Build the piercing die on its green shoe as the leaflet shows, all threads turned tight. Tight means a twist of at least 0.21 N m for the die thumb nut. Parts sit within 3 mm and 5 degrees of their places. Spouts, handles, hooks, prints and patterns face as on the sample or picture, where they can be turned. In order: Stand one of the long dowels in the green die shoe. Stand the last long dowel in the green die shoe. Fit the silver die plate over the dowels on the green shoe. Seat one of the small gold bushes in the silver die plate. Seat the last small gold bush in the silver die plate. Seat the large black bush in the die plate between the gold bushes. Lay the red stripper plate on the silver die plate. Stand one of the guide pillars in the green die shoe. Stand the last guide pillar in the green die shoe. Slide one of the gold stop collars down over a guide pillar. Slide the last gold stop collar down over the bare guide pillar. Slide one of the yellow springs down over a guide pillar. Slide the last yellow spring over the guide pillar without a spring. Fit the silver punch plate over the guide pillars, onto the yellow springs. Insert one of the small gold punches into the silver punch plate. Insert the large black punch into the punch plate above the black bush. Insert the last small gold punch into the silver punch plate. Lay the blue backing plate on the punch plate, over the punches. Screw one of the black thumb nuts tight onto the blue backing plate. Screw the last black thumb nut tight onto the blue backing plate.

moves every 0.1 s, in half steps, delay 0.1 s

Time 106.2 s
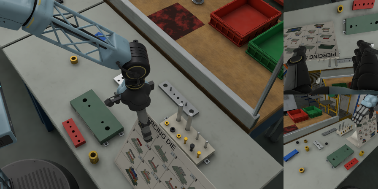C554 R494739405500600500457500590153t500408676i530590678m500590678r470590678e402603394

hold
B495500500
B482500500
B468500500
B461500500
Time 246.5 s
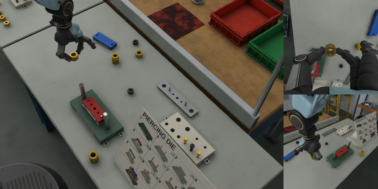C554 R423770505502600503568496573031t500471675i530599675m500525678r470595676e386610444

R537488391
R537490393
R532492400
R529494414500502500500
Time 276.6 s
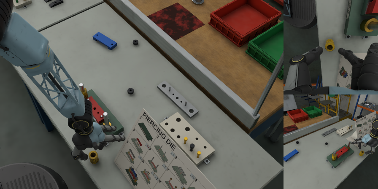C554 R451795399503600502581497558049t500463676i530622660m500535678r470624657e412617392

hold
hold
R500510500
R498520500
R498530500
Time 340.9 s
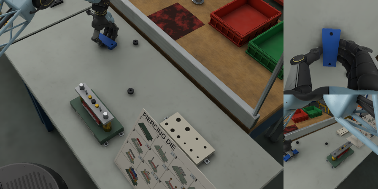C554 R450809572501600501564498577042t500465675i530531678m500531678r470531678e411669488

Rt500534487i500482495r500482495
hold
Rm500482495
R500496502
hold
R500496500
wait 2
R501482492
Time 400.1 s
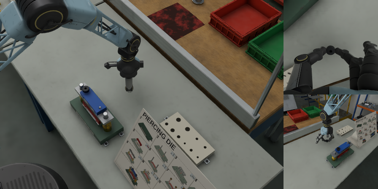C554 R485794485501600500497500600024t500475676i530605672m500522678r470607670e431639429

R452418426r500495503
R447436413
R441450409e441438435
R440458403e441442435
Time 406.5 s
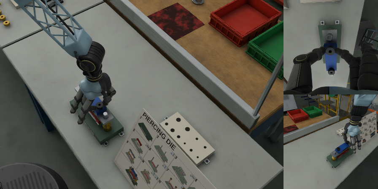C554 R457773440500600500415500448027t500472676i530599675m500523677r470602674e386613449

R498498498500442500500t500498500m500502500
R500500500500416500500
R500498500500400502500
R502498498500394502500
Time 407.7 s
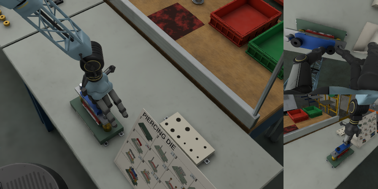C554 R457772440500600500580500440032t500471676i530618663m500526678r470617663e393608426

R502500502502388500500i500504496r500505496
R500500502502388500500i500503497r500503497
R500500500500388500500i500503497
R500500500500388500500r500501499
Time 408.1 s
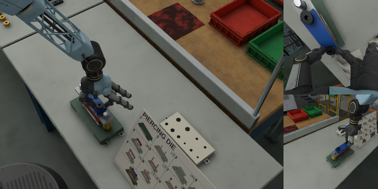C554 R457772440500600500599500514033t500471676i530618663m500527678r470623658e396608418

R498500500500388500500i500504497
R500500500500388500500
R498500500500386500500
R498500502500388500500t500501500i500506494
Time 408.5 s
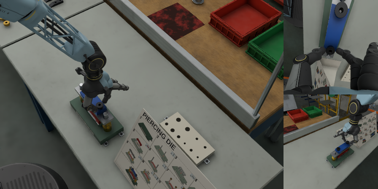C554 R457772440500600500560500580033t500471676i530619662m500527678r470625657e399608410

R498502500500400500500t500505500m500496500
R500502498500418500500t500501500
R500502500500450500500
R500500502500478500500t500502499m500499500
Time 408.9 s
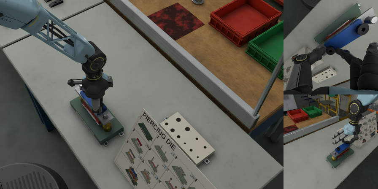C554 R457773440500600500499500600028t500473676i530619662m500524678r470625657e402609403

Rt500506498i500503497m500494498r500497503
Rt500511497i500499500m500488496r500493506
R500500500t500513496i500496503m500485494r500493506
R500500500500512500500i500495504m500486495r500492506
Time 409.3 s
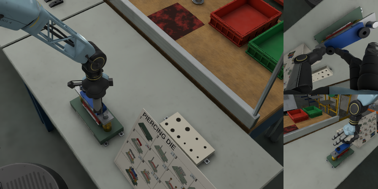C554 R457773440500600500495500600025t500474676i530616665m500522677r470620661e402610402

R500500500500536500500t500512496i500496503m500485495r500492506
R500500500500566500500i500498502r500492506
R500500500502592500500i500498501r500492505
R502500500502606500500i500498501r500492505
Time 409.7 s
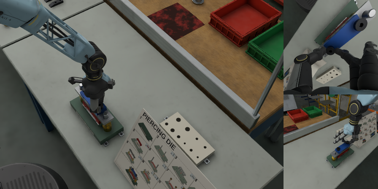C554 R457773440500600500525500597024t500475676i530610669m500522677r470611668e401609404

R502500500500612502500r500492505
R502500500500614502500i500502499r500492505
R502500500500614500500r500492504
R500500500500614500500
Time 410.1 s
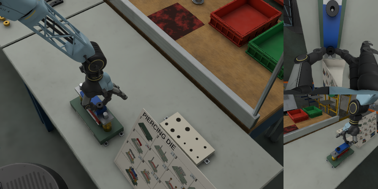C554 R457773440499600501586500551024t500475676i530605672m500521677r470601674e399608412

R500500500498612500500
R500500500498612502500r500497501
R500500498500612500500
R500500498500614500500
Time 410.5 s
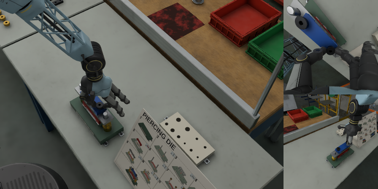C554 R457773440499600500597501475024t500475675i530607671m500522677r470596676e396608421

R500500498498614500500e487502537
R500502498498612500500
R498502498500610500500
R498502498500610500500
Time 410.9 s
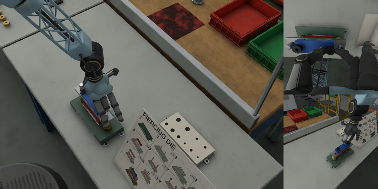C554 R457773440500600500551500414024t500475676i530607671m500521677r470595676e393609428

R498502498498608500500
R498502498498608500500
R496502498498608500500
R498502498500608500500
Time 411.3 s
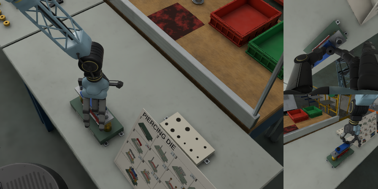C554 R457773440500600500478500402024t500475676i530607671m500521677r470595676e390610437

R498502498498604500500t500508498m500490497
R496502498498592500500t500502499i500501500m500497499
R498500498498572500500t500499500m500501500
R498500498500540500500
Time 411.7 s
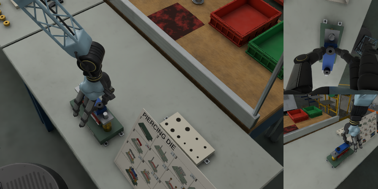C554 R457773440500600500421500439025t500473676i530607671m500522677r470595676e387612446

R498498498500508500500m500501500
R498498498500472500500t500500499i500499501m500501500
R500498498500442500500t500499500i500498502m500502500
R500500500500416500500i500499501
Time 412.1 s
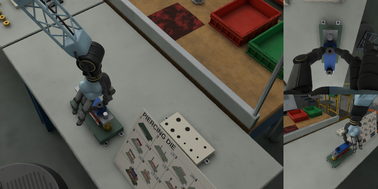C554 R457773440500600500422500438029t500471676i530607671m500523677r470595676e387612448

R502500500500400502500
R500500500500392502500t500501499
R502498500502392500500
R502500500502392500500
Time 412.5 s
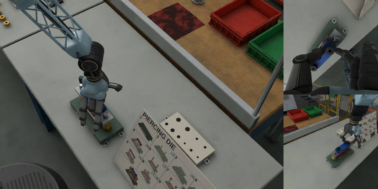C554 R457773440499600499479499402031t500471676i530607671m500524677r470595676e389610440

R502498500502392500500
R500500502502392500500
R500498502502392500500
R500500500500392500500i500505497m500501500r500507497
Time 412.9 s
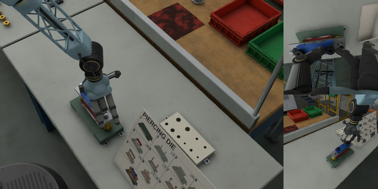C554 R457773440500600500552500414030t500471675i530606671m500524677r470595676e392609431

R502498502500390500500t500500501i500511492r500518490
R502500502500388500500i500511492m500502501r500519489
R502498500502388500500i500508494r500516489
R500500500502388500500i500505496r500513491
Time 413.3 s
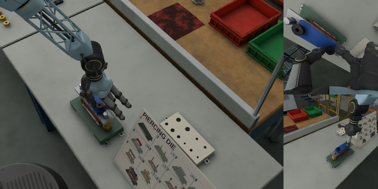C554 R457773440500600500597500475032t500471676i530615665m500526678r470612667e395608423

R500500502500388500500i500506495r500509493
R498500502500388500500i500506494
R498500500500388500500i500505495r500503498
R500500498500388500500i500503497
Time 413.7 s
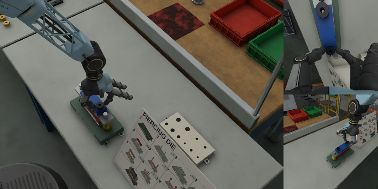C554 R457772441500600500586500551032t500471676i530621661m500527678r470622659e397608415

R500500500500388500500i500505496r500501499
R500500502500388500500t500501500m500499500r500501499
R498500500500400500500t500505500m500495500e516506453
R498502498500418500500t500503499i500501499m500495499r500502498
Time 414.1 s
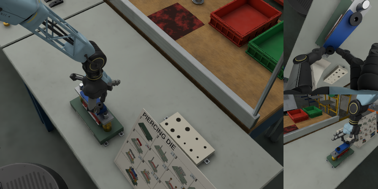C554 R457772441500600500525500597032t500471676i530624658m500526678r470622659e400609407

R500502500500450500500t500507498i500497502m500491497r500499501
R500502502500478500500t500510497i500493506m500486495r500495504
Rt500510496i500492506m500485494r500492506
Rt500512496i500492506m500485495r500491507
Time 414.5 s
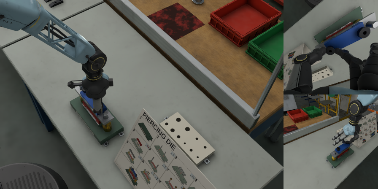C554 R457773440500600500495500600024t500474676i530620661m500521677r470619662e402610401

Ri500492506m500485495r500492506
R500500500500512500500i500492505r500492505
R500500500500536500500i500492505r500493504
R500500500500564500500i500492505r500494504
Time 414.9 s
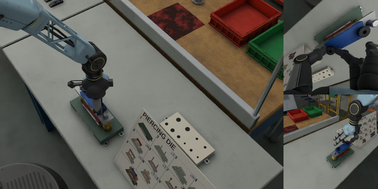C554 R457773440500600500500500600024t500475675i530609668m500521677r470608670e402610402

R500500500500590500500i500492505r500493504
R502500500500606500500i500492505
R502500500502614502500i500493503r500497501
R502500500500614500500r500497501
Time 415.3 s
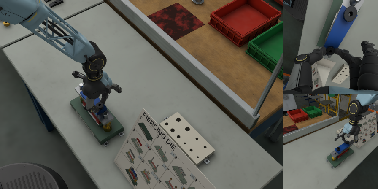C554 R457773440500600500559500581024t500475675i530600674m500521677r470601674e400609408

R502500500500614500500i500497501r500497501
R500500500500612500500i500497501r500495502
R500500500500612500500
R500500500500612500500
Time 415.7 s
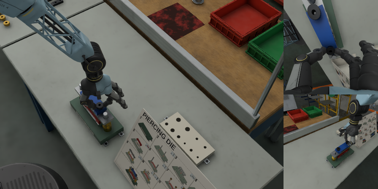C554 R457773440500600501599500514024t500475675i530595676m500521677r470597675e397608416

R500500500498614500500
R500502498500614502500
R500502498500612502500
R498500498500612500500
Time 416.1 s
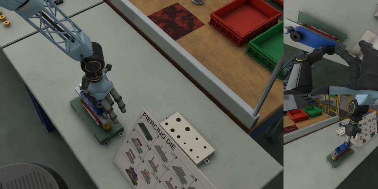C554 R457773440499600501580501440024t500475675i530594676m500521677r470595676e395608425

R498500498498612500500
R498502498498614500500
R498502498498614500500
R498502498498612500500
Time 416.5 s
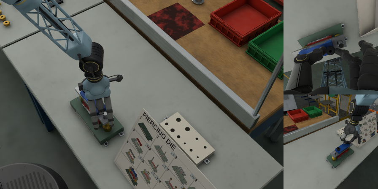C554 R457773440500600501514501401024t500475675i530594676m500521677r470595676e392609433

R498502498498612500500e486510543
R498502498498610500500
R496502498498604500500t500507498m500491497
R496502498500588500500t500501500m500498500
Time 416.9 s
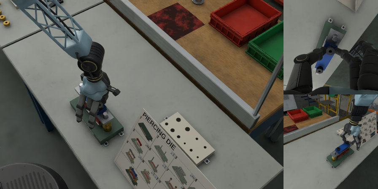C554 R457773440500600500441500420024t500474675i530594676m500521677r470595676e389611442

R498500498500566500500t500499500m500501500
R498500498500534500500
R498500498498500500500m500501500
R498500498500466500500t500500499m500501500
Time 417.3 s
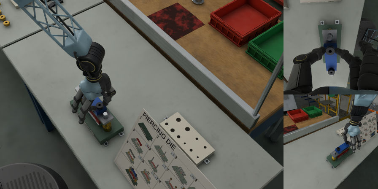C554 R457773440500600500415500448027t500472676i530594676m500523677r470595676e387613448

R500498498500436500500t500499500m500502500
R502500498500412500500
R502500500500398502500
R500498500500392502500t500501499
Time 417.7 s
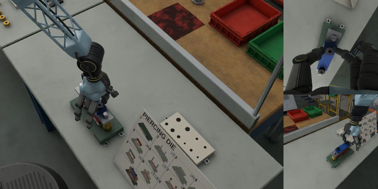C554 R457773440500600500448500415031t500471676i530594676m500524677r470595676e388611444

R502498500502392500500
R500498502502392500500
R500500500502392500500
R502500502502390500500
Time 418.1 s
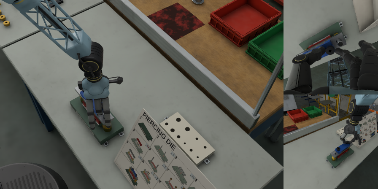C554 R457773440500600500520500402030t500471675i530594676m500524677r470595676e391609435

R502500500502390500500
R502498502500388500500i500506498m500501500r500505497
R500498502500388500500t500500501i500515492m500502500r500515492
R500498502500388500500i500515492
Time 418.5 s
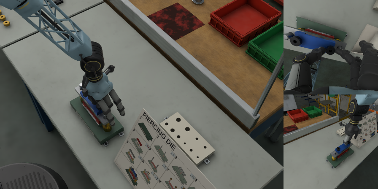C554 R457773440500600500583500444030t500471675i530598675m500525678r470598674e394608426

R502500500502388500500i500516490r500516490
R500500500502386500500i500513491r500513491
R500500500500388500500i500511491r500512491
R498500500500388500500i500507494
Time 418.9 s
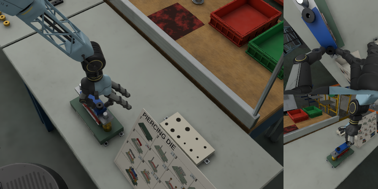C554 R457773440500600500598500520032t500471676i530617663m500526678r470617663e397608418

R498500502500388500500i500505496
R500500500500388500500r500502498
R500500500500388500500i500502499r500502498
R498500500500390500500t500502500i500502499m500499501r500502498
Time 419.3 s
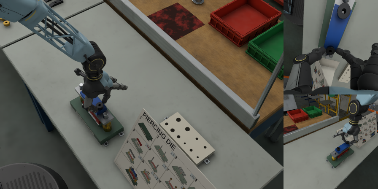C554 R457773440500600500556500583032t500471676i530623658m500526678r470623659e399608410

R498502500500404500500t500505500m500496501
R498502500500426500500
R500502500500460500500t500502499m500498499
R502500500500486500500t500505498i500499501m500493497r500496503
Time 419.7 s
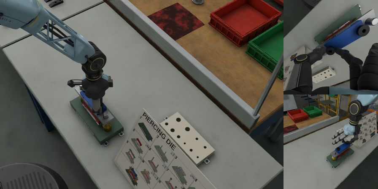C554 R457773440500600500497500600027t500473676i530623658m500524679r470624657e402609403

R500500502t500509497i500495504m500487495r500493505
Rt500511496i500491507m500485494r500492506
Rt500512496i500492507m500485495r500492506
R500500500500518500500t500513496i500492506r500493505
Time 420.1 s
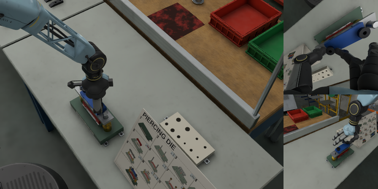C554 R457773440500600500495500600024t500474675i530617664m500521677r470617662e402610403

R500500500500544500500i500492505r500492505
R502500500502574500500t500512496i500492505r500492505
R502500500502596500500i500492505r500493504
R502500500500610500500i500492505r500495504
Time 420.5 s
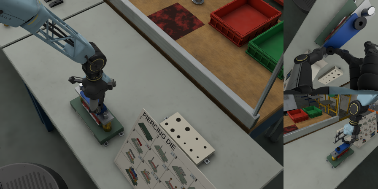C554 R457773440500600500530500595024t500475675i530607670m500522677r470608668e401609405

R502500502500614502500i500493504r500495503
R502500500500614502500r500495503
R502500500500612500500r500493504e489498535
R502500500498612500500i500498501
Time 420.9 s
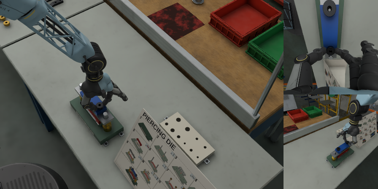C554 R457773440499600501589500546024t500475675i530600674m500522677r470602672e399609413

R500500498498612500500i500498501r500495503
R500500498500614500500i500498501r500496502
R500500498500614500500
R500500498500614500500
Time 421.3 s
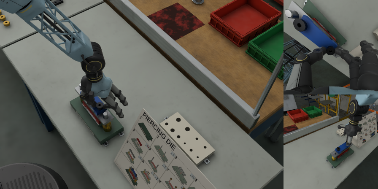C554 R457773440500600501595500469024t500475675i530598675m500522677r470596676e396608421

R500500498498612500500
R498500498498612500500
R498502498500612500500
R498502498500612500500
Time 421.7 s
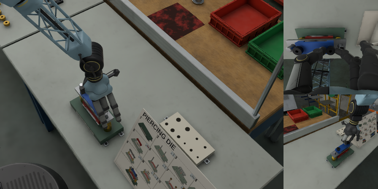C554 R457773440500600500546500411024t500475675i530598675m500522677r470595676e393609430

R498502496498612500500
R498502498498614500500
R496502498498612500500
R496502498500610500500i500499500m500486495
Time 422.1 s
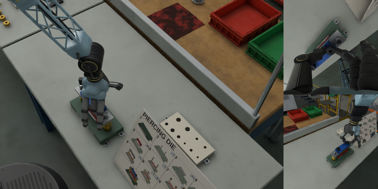C554 R457773440500600500469500405024t500475675i530598675m500522677r470595676e390611439

R496502498500598500500t500505499m500493498e487512539
R496502498498584500500t500501500i500501500m500500501
R498500498498556500500t500499500i500501500m500501500
R498500500
